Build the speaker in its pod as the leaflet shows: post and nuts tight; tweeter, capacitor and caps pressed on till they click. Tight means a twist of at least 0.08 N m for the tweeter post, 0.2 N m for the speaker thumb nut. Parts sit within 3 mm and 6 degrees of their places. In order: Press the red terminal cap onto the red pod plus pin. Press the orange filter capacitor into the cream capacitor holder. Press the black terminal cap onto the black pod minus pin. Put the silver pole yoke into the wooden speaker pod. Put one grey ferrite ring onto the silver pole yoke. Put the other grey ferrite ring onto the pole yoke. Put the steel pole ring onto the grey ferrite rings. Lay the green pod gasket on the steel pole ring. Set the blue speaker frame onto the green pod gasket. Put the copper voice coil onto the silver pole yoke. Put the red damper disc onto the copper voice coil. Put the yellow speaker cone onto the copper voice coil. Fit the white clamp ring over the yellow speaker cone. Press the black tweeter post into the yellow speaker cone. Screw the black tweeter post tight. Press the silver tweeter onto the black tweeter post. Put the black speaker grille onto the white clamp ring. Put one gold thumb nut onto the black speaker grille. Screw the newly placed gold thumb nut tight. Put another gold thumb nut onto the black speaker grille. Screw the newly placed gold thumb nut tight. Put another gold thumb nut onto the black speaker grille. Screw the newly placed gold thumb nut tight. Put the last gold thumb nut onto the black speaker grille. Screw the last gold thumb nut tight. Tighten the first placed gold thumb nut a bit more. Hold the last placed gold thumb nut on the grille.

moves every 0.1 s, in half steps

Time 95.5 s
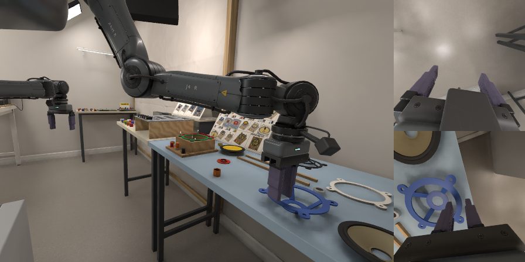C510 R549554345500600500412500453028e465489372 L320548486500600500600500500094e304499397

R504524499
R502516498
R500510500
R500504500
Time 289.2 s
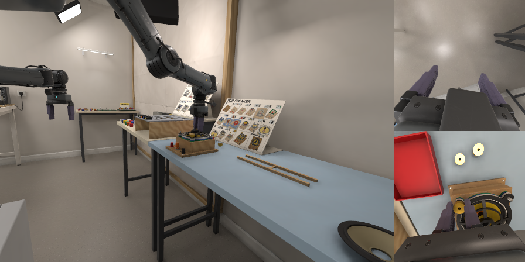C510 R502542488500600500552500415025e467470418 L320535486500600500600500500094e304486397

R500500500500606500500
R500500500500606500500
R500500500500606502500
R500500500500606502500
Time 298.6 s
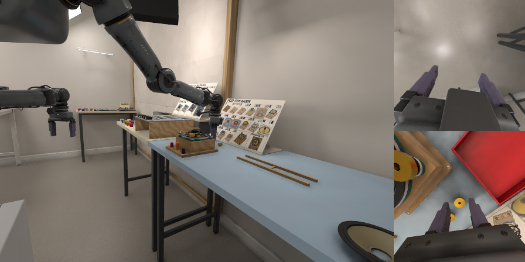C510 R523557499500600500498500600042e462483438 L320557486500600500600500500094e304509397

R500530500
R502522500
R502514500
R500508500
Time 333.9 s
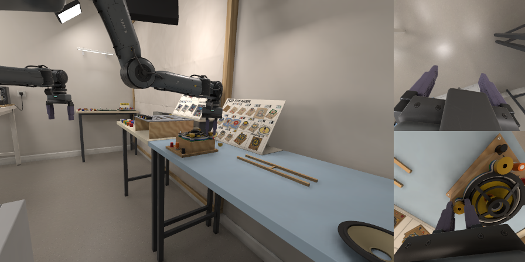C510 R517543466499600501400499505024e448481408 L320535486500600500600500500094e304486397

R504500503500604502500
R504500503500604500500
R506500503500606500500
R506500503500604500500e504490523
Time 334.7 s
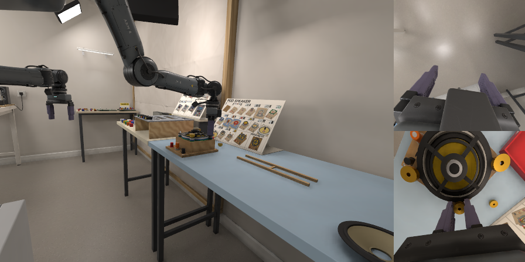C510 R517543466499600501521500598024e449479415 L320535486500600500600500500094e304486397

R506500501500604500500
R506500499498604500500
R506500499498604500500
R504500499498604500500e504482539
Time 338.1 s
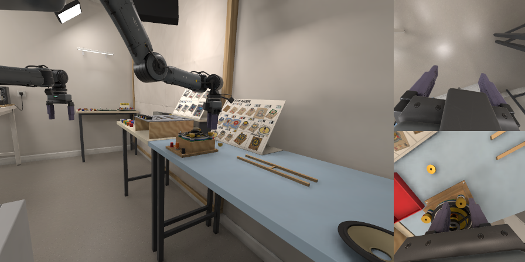C510 R518535467499600500530500405042e456475419 L320535486500600500600500500094e304486397

R511494520502418500500e497504495
R511498520502414500500
R513498520502412498500
R513498520502412498500
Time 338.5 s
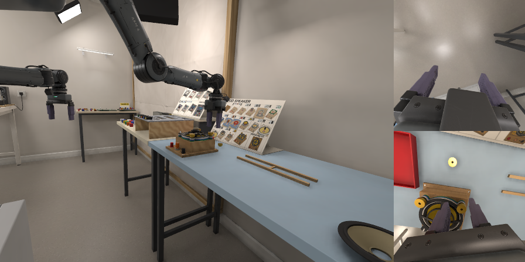C510 R521534472499600500581501442042e456475419 L320535486500600500600500500094e304486397

R513498520502412498500
R513498520502414500500
R511498520502414500500
R511496520502414498500
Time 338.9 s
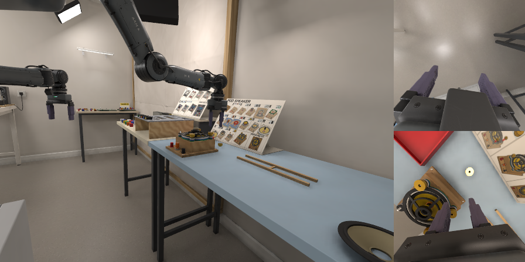C510 R524534477499600500599501515042e457474420 L320535486500600500600500500094e304486397

R511498520500412498500
R513498518500412500500
R515498519502414500500
R513498520502414500500
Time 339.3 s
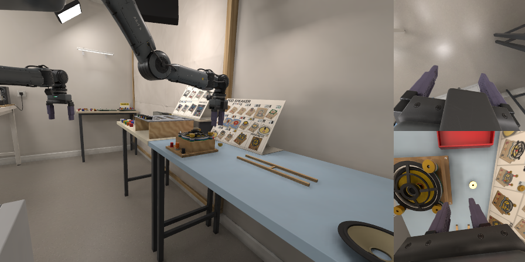C510 R527533481500600500567500574042e460472421 L320535486500600500600500500094e304486397

R511498520500412500500
R511498520500412500500
R513498520502414500500
R513498520502414500500
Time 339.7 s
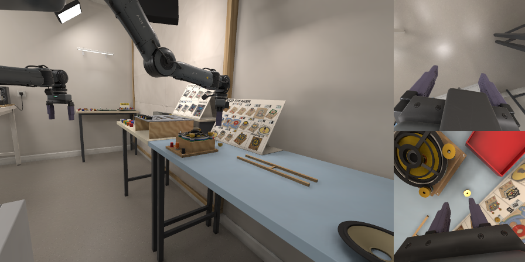C510 R529533486500600500505500600042e464469424 L320535486500600500600500500094e304486397

R513496518502414500500
R511496518500418500500
R510498516500430498500
R508500513502446500500
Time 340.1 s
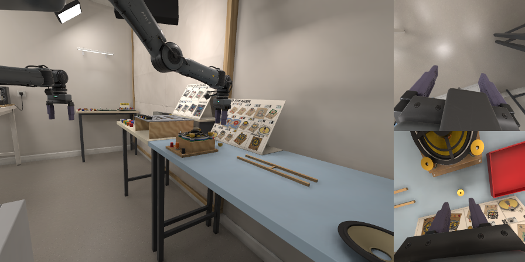C510 R532532490500600500446500584042e470464426 L320535486500600500600500500094e304486397

R505500509500464500500
R503498505500478500500
hold
R500500500500498500500
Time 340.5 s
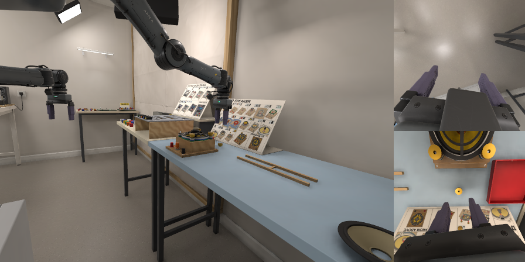C510 R532532491500600500430500572042e472461427 L320535486500600500600500500094e304486397

hold
hold
R500502500 L500504500
R500514500e506512499 L500516500e500516500
R500532500e506530499 L500532500e500534500
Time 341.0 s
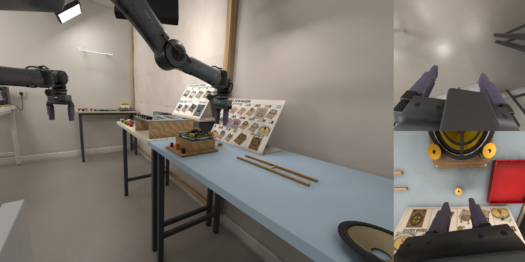C510 R532534491500600500430500571042e473462427 L320537486500600500600500500094e304487397

R500546498e502540500 L500544498e500542500
R500550500e502538500 L500548500e500540500
R500546502e502538500 L500546500e500540500
R500540502e500540500 L500542500e500540500
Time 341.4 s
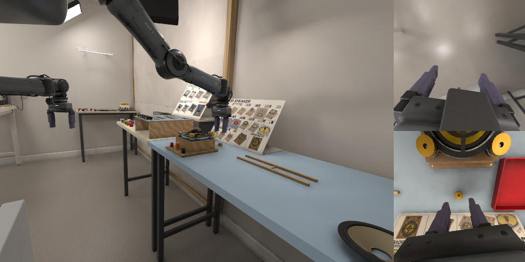C510 R532544491500600500430500571042e474471427 L320547486500600500600500499094e304496397

R500538500e498542500 L500538500e500540500
R500540498e500542500 L500538500e500540500
R500540500e500542498 L500538500e500540500
R500528500e498544500 L500528500e500540500
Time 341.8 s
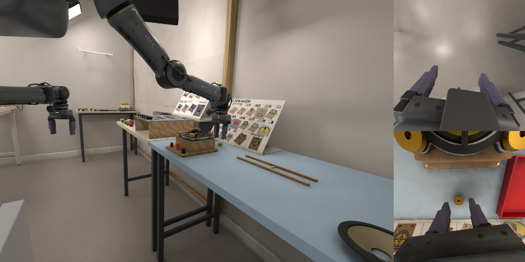C510 R532553491500600500430500571042e473480427 L320556486500600500600500500094e304505397

R500512500e496528499 L500512500e500524500
Re500508500
hold
hold
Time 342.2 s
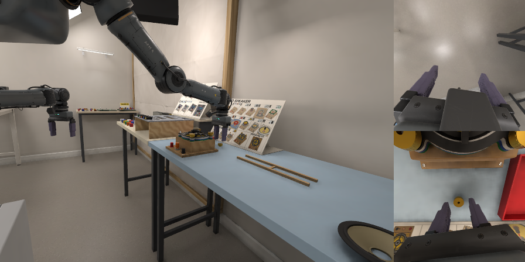C510 R532555491500600500430500572042e473484427 L320557486500600500600500500094e304509397

hold
R500512500
R504522501
R504528501
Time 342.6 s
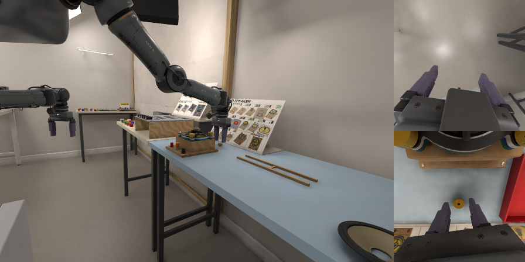C510 R533556491500600500430500571042e474482427 L320557486500600500600500500094e304509397

R502530500500502500500
R500524498
R500514500
hold
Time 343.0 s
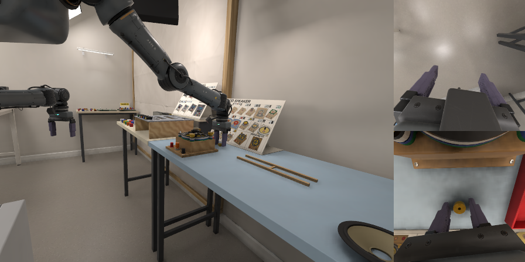C510 R533562491500600500431500572042e475481428 L320557486500600500600500500094e304509397

hold
R500500500502500500460
R500502498500500500460
R500502498500500500460
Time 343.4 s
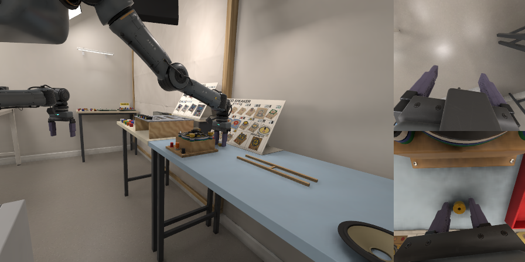C510 R533563491500600500431500572042e475481428 L320557486500600500600500500094e304509397

hold
R500500500500500500463
hold
hold
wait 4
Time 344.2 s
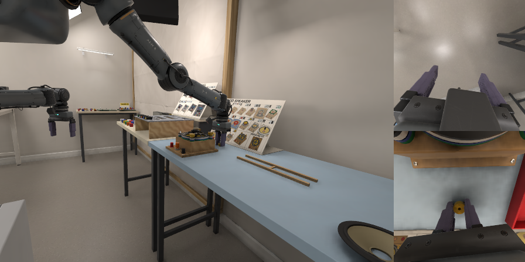C510 R533562491500600500431500572025e475481428 L320557486500600500600500500094e304509397

R500496502 L500496500
R500484502e500482502 L500486500e500484500
R500468500e500464500 L500470502e500466500
R500456500e500458498 L500456502e500458500
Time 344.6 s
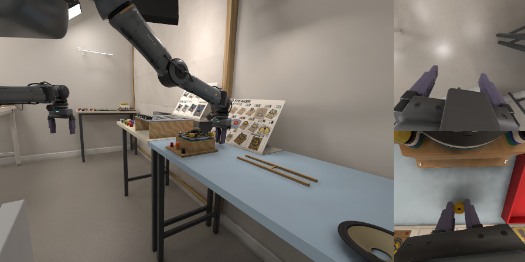C510 R533557491500600500431500572025e475477428 L320552486500600500600500500094e304505397

R500448500e496464497 L500448500e500460500
R500452500e496464497 L500452498e500460500
R500460500e500460500 L500460500e500460500
R500462500e502460500 L500462500e500460500
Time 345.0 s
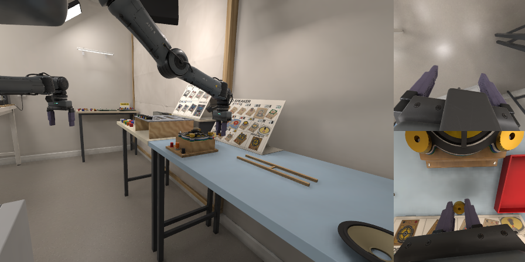C510 R533547491500600500431500572025e475469428 L320542486500600500600500500094e304496397

R500460500e500460500 L500462500e500460500
R500462500e500458500 L500462500e500460500
R500472500e504456503 L500472500e500460500
R500486500e504468503 L500486500e500474500
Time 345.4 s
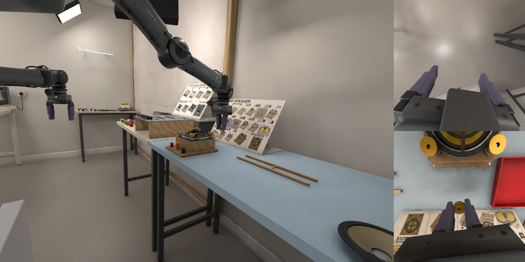C510 R533540491500600500431500572025e475459428 L320535486500600500600500499094e304487397

R500496500e500490502
hold
hold
hold
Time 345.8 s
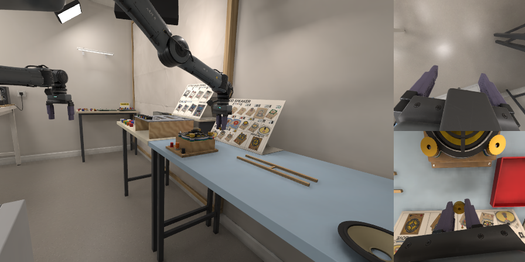C510 R533540491500600500431500572025e475458428 L320535486500600500600500500094e304486397

R494496497500488500500
R483494493500474500500
R469492489500452500500
R458490487500432500500 L500500500
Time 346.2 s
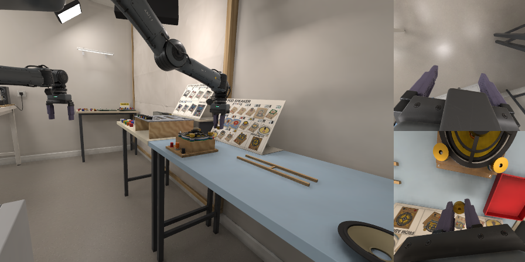C510 R528538489500600500413500550025e473462425 L320535486500600500600500500094e304486397

R448486483500420500500
R444484481500414502500
R444486481500412502500
R444486481500412502500
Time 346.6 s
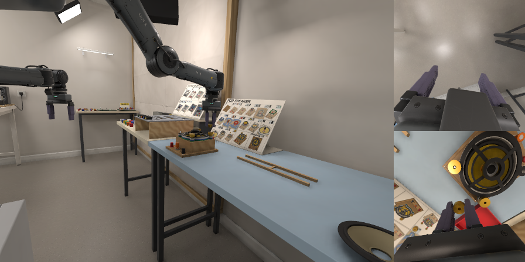C510 R516535485500600501401500486025e467469420 L320535486500600500600500500094e304486397

R444486483498412500500
R444488483498412500500e446524507
R444492483498412502500e427530510
R442496482500412502500e423528510
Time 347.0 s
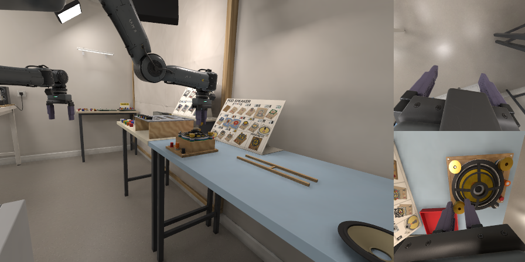C510 R503533481500600500432500426025e455475420 L320535486500600500600500500094e304486397

R442496482500410500500e424522504
R444498481498412500500e427520498
R444500481498412500500e430518493
R444502483500412500500e435516487
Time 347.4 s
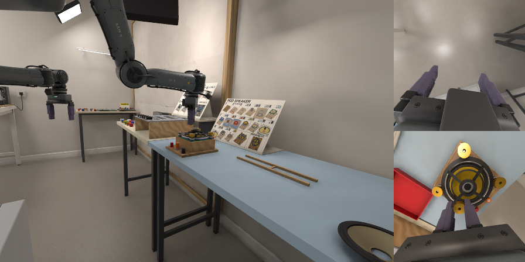C510 R491532477500600500494500400025e439479420 L320535486500600500600500500094e304486397

R446502483500418502500e442514480
R452504484500424502500e452512474
R462506488500438500500e466510472
R471508491500454500500e480510476
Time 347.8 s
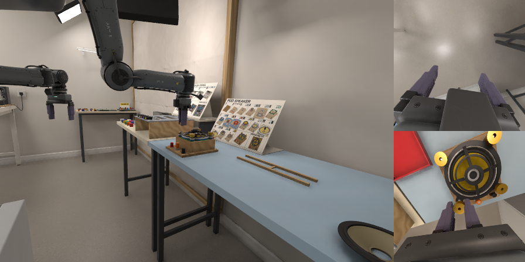C510 R481533473500600500545500411024e428482414 L320535486500600500600500500094e304486397

R485510495500474500500e493506481
R494512499500490500500e503506482
R500512498500496500500e508504487
R500510498
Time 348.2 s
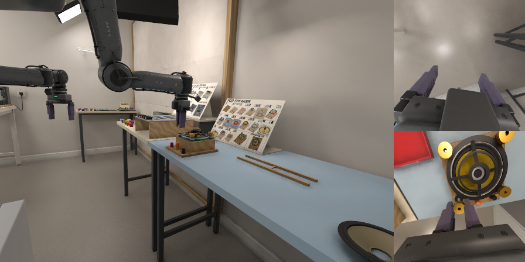C510 R480536473500600499553500415024e428483411 L320535486500600500600500500094e304486397

hold
hold
hold
R500506502
R502512502
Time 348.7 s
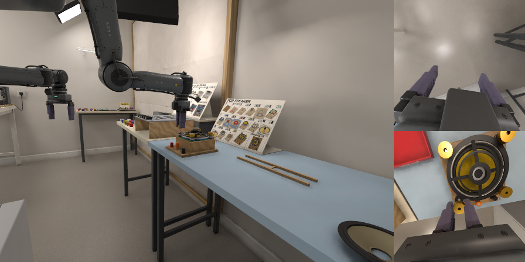C510 R479537473500600500553500415024e429483410 L320535486500600500600500500094e304486397

R502516500
R500516500500502500500
R500512502500516500500
R502508502502530500500
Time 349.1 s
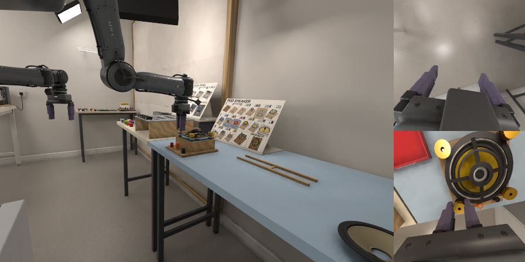C510 R480540473500600499549499413024e432484407 L320535486500600500600500500094e304486397

R500506500502534500500
R500506500500536500500
R500508500500536500500
R500504500500534500500
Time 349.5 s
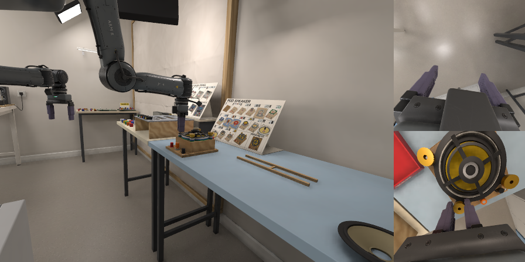C510 R480541473500600500523500403024e432484405 L320535486500600500600500500094e304486397

R500502500500536500500
R500502500500534500500
R500502502500520500500
hold
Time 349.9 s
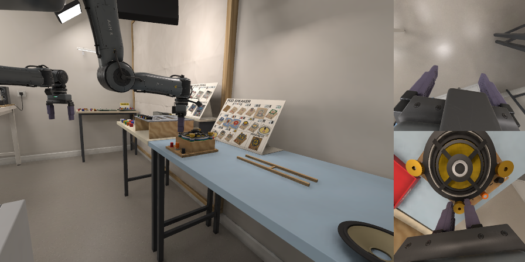C510 R480541473500600500501500400024e432485403 L320535486500600500600500500094e304486397

hold
hold
R500502502500546500500
R500502502500592500500
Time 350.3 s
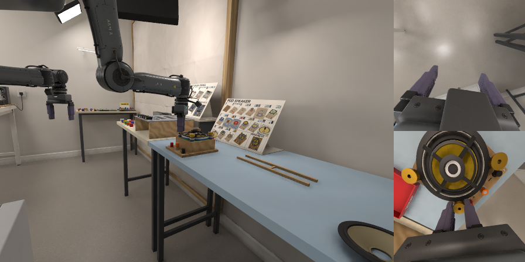C510 R480541473500600500476500403024e431485403 L320535486500600500600500500094e304486397

R500502502500604500500
R500502502500606500500
R502502502500608500500
R502502502500606500500
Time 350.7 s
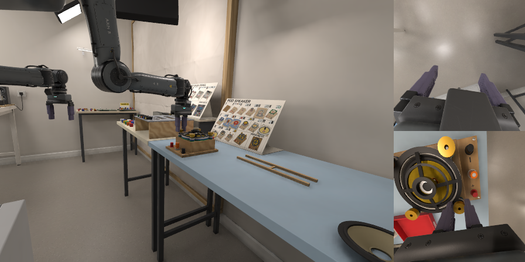C510 R480541473500600500413500451024e430485399 L320535486500600500600500500094e304486397

R502502502500606500500
R502504502500608500500
R502502502498608500500
R504502503498606500500
